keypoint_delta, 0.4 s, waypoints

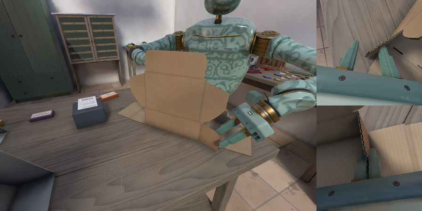R -33 328 553, -29 79 -54, -88 -1 47, 2. L 190 302 339, -74 67 2, 3 0 100, 40. Base. Camera 365, -1 48 88, 100 1 0

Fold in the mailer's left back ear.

R501509500497501503504501499 L503493567510519441544523466 B500500500
